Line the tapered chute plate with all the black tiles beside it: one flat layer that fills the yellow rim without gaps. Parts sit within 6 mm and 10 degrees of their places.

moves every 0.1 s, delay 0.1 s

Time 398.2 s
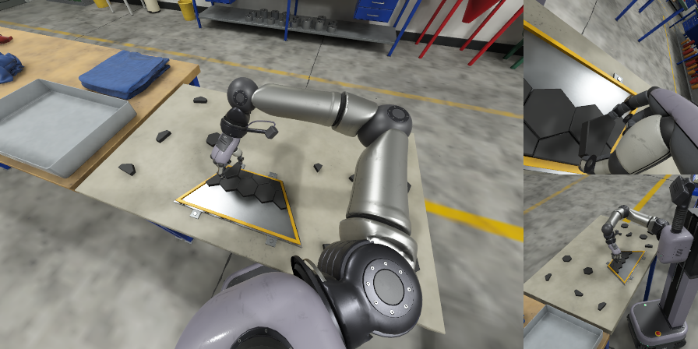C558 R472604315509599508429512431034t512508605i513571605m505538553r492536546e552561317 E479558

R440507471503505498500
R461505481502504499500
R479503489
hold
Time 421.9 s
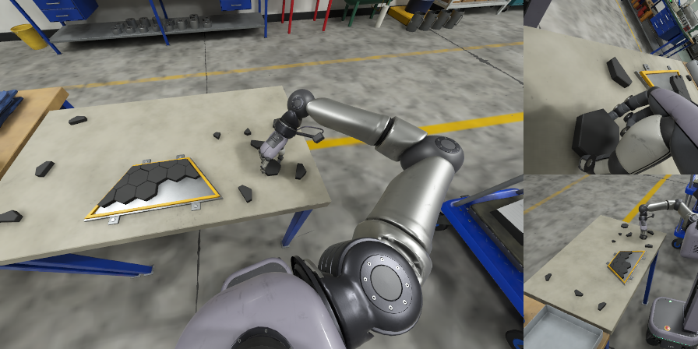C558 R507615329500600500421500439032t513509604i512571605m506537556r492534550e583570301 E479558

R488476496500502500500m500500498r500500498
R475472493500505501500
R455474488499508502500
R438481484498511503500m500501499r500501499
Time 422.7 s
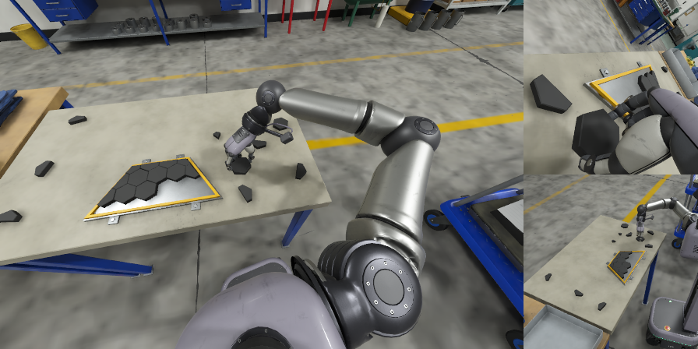C558 R478604321496600498411495454033t513509604i512571605m506538553r492535548e569564311 E479558

R418500477498515505500e447490521
R418502477498515505500e444489518
R418504477498514506500e438490515
R420505478499514506500e437487510
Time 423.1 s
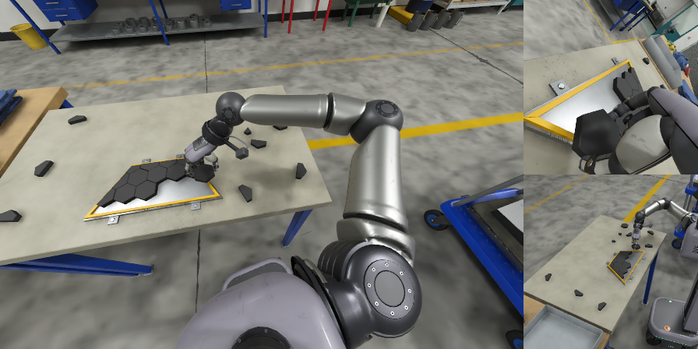C558 R452604315490599496405490469033t512509604i512571605m506538552r492536547e551560317 E479558

R430506480499513505500e442488505
R443506484500510504500
R463504489500507503500
R480502494
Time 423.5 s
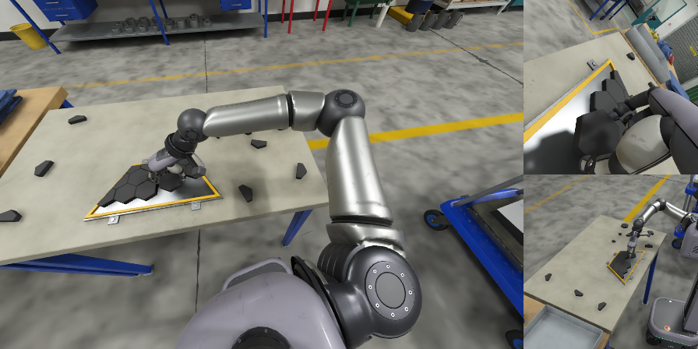C558 R433606309486599497403486481033t512509604i512571605m506538552r492536547e535557319 E479558

hold
hold
hold
hold
R500504499
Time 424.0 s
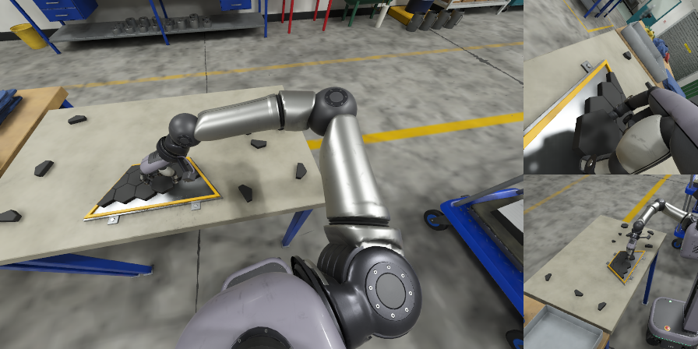C558 R431606309485599497403485482033t512509604i512571605m506538552r492536547e533556318 E479558

R500509498500500501500
R500513498
R500513499
R498510501
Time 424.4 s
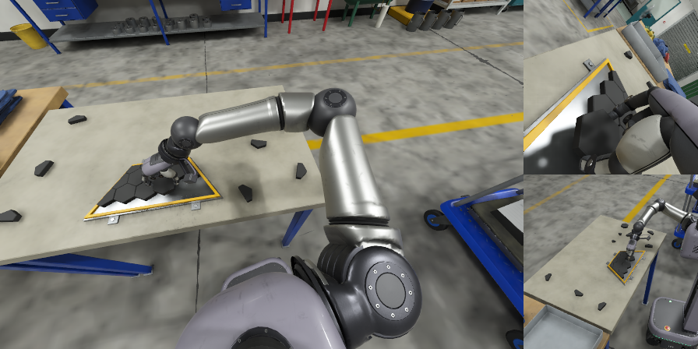C558 R431609309484599497403484482033t512509604i512571605m506538552r492536547e533557319 E479558

R497506503t501513499i501488499r500501500
Rt500504500i500496500r500501500
Rt500499500i500501500r500499500
Rt500498500i500502500r500499500
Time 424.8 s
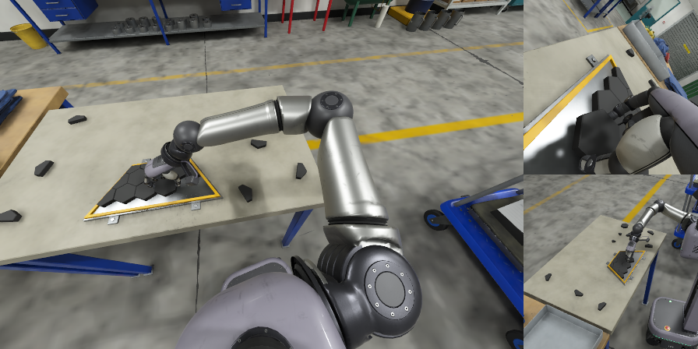C558 R430611310484599497403484482034t512508605i512572605m506538552r492536547e532558319 E479558

Rt500497500i500503500
Rt500496500i500504500
Rt500495500m500499504r500499504
Rt500497500m500499505
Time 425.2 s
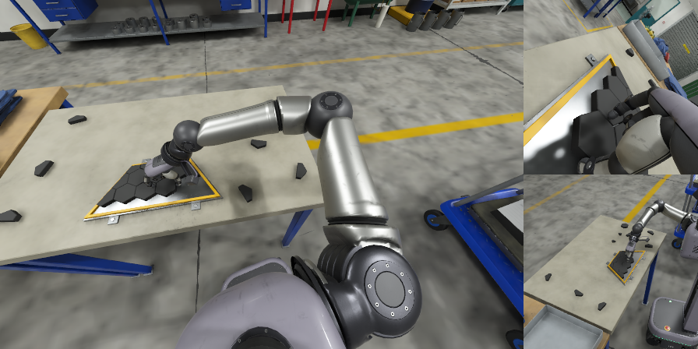C558 R430611310484599497403484482040t512504605i512576605m506538552r492535547e532558319 E479558

Rm500500505r500500506
Rm500500505r500500505
Rm500500505
Rr500499502
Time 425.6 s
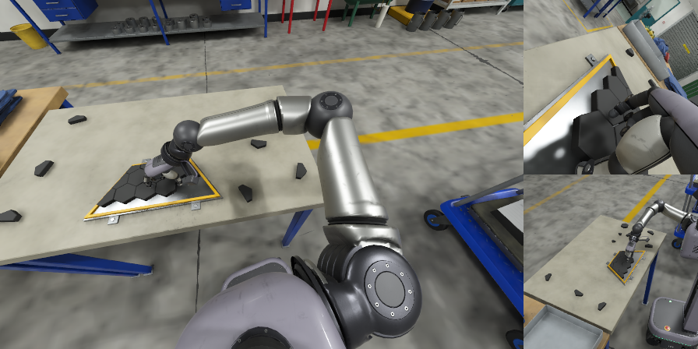C558 R430611310484599497403484482042t512502605i512577605m506537559r492534554e532558319 E479558

hold
hold
R499492500t500498500i500502500m500500501
R501485501
R509483507500501499500
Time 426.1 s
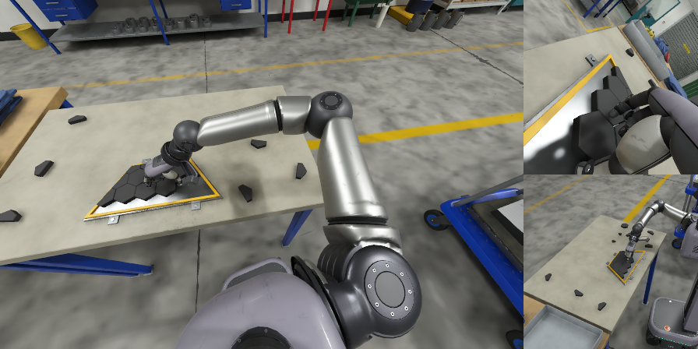C558 R430610310484599497403484482043t512501605i512578605m506537562r492534555e532558319 E479558

R520486515501502499500e521499500
R537490529501504498500e538502499
R552492540501506497500e549506497
R563494548500507497500
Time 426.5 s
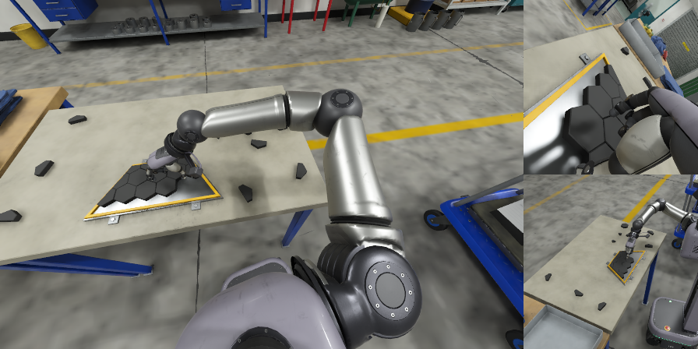C558 R437606316485599498402485485045t512500605i512579605m506537563r492534555e542558319 E479558

R567494551500507496500
R568496553500507496500
R568496553500508496500
R569498553500508496500e543510485
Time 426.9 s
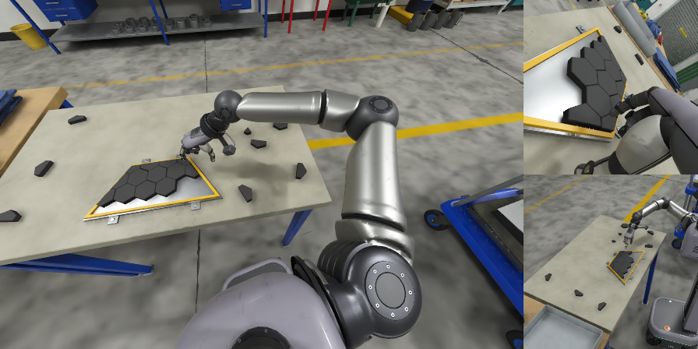C558 R458605332489599499401489493045t512500605i512579605m506537563r492534555e558560315 E479558

R569499553500508496500e536510486
R569501553500508496500e530510487
R569502553500508495500e524507488
R568503553500508496500e519507490
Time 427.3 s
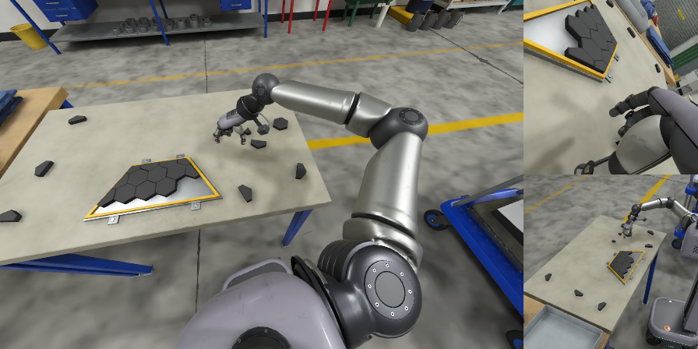C558 R480605350492600500400492502045t512500605i512579605m506537563r492534555e569563311 E479558

R569505553500507496500e513507493
R569506553500507496500e507506497
R567506552500507496500e501505500
R559506546500507496500e496504503
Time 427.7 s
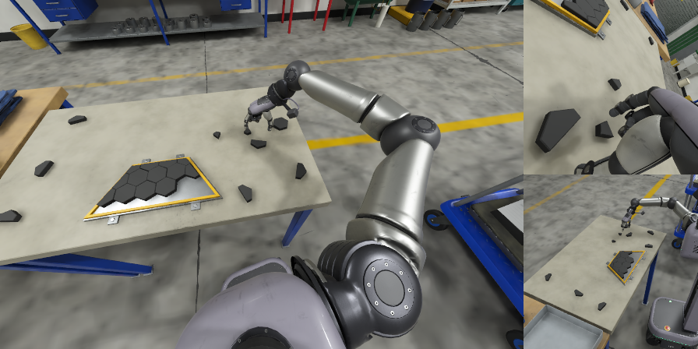C558 R502606367496600500401496509045t512500605i512579605m506537563r492534555e572565309 E479558

R548505536500506497500
R530503523
R515501511501502498500
hold
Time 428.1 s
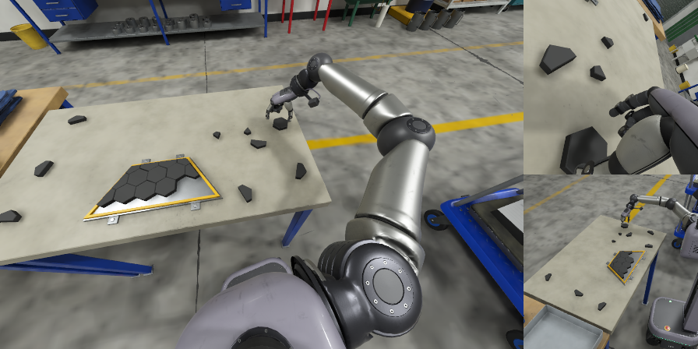C558 R517608378499600499401499515045t512500605i512579605m506537563r492534555e570566310 E479558

hold
hold
hold
R501508500
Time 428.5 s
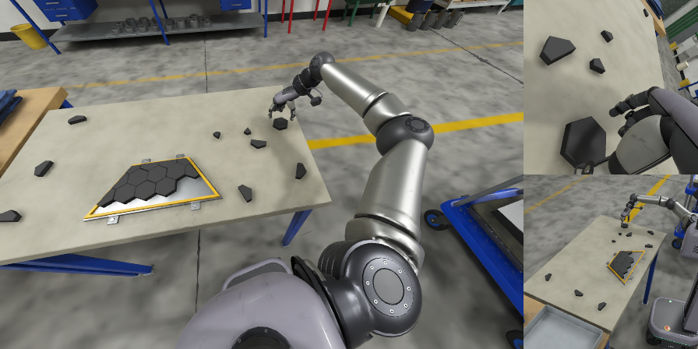C558 R517608379500600500401500516045t512500605i512579605m506537563r492534555e571566310 E479558

R501517501t500504500i500496500
R501520501i500495500
R500516500t500504500i500495500
Rt500504500i500495500
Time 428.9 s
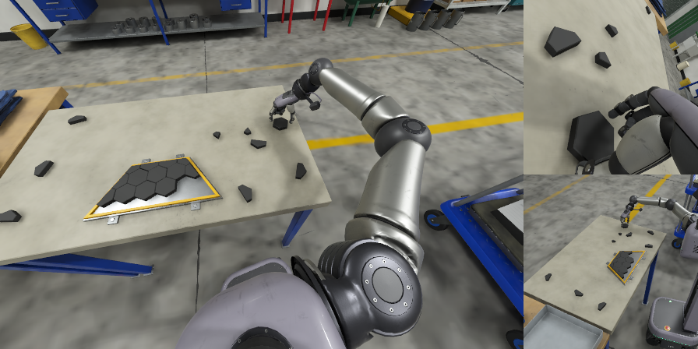C558 R518613379500600500401500516039t512504605i512574605m506537563r492534555e570567310 E479558

Rt500504500i500495500
Ri500499500
R500500499t501500500
Rt501504500i501494500m500500499
Rt501510500i501487500m500500497r500500498
Rt501515499i502482498
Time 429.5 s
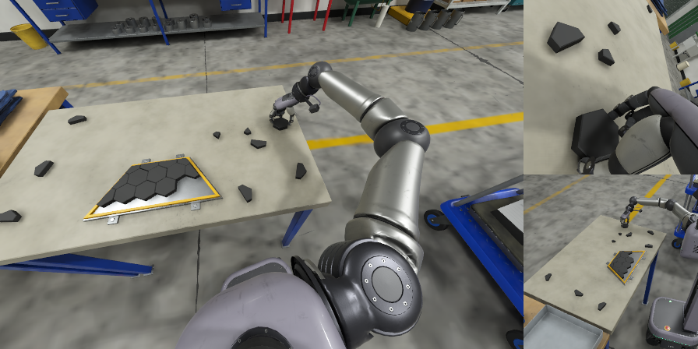C558 R518614379500600500401500516035t513507605i513571605m506537562r492534555e570568310 E479558

Rt500515499m500500497r500500497
Rt500517498i501484498m500500497
Rr500500498
R499498499t501517498m500500497r500500498
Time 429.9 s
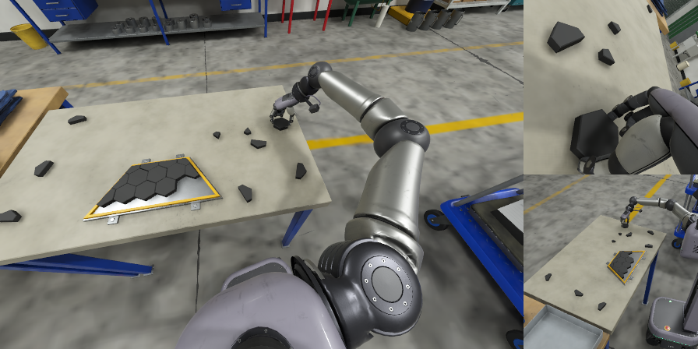C558 R518614379500600500401500516033t513507604i513569605m506537558r492534552e570568310 E479558

R499492499500501500500r500500498
R497484498
R490475491500499501500m500500498r500500498
R479471481500497501500
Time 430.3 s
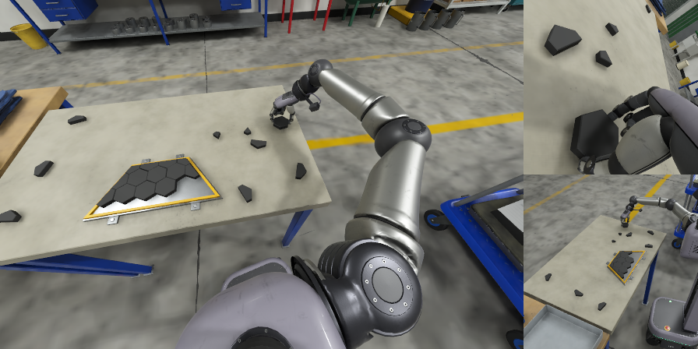C558 R517611378500600500401500516033t513507604i512569605m506537555r492534550e571566310 E479558

R463474466500495502500
R449481452500493503500m500501498r500501499e509496494
R440488443500492504500
R436491439500491504500
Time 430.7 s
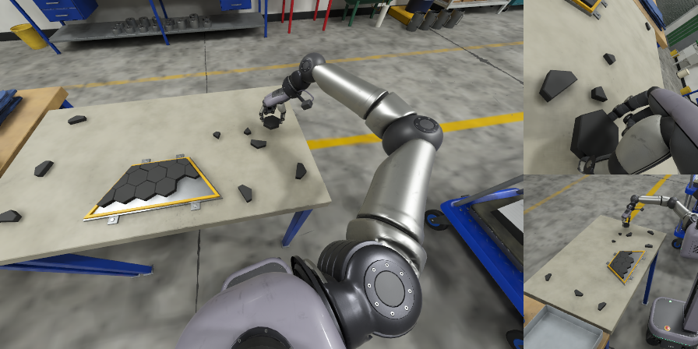C558 R503605366497600500401497510034t513507604i512569605m506538553r492534548e573564308 E479558

R434493437500491504500
R433495436500491505500r500501499
R433498436500491505500e484496509
R434499437500491505500
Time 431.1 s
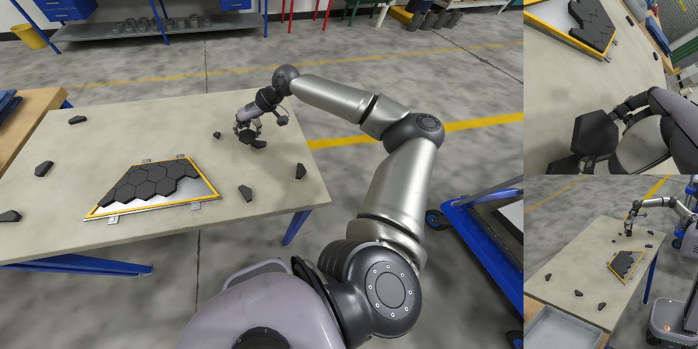C558 R483603347493600500400493500034t513507604i512569605m506538553r492535547e571562309 E479558

R434501437499491504500
R433503437499491505500
R433504437499491505500e459493516
R435506438500491504500e454495516
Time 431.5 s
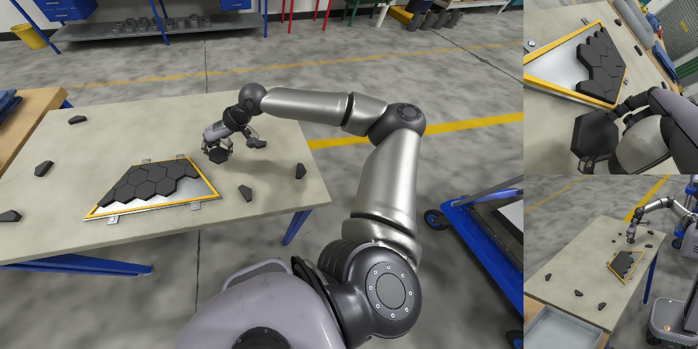C558 R461604328488599499401488491034t513507604i512569605m506538553r492536547e561560314 E479558

R443505445500492504500e455495513
R454504455500493503500
R470503471
hold
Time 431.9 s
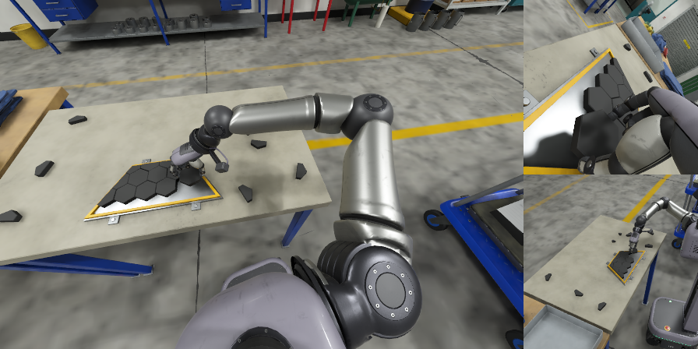C558 R446606313486599498403485483034t513507604i512569605m506538553r492536547e548558318 E479558

R494500494
hold
R499499498500500501500
hold
hold
